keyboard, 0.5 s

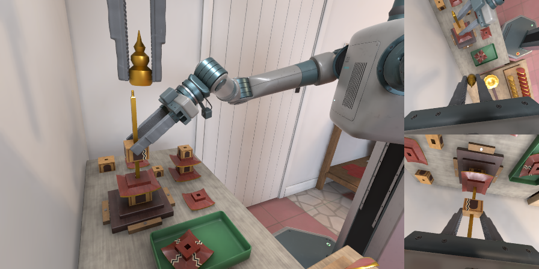R -152 206 453, -69 64 -34, 45 0 -89, 51. L -75 19 259, 0 100 -1, 97 0 23, 26. Base. Camera 396, 2 35 93, 100 -6 0

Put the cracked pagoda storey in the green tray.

R> r96 x10 L> x26
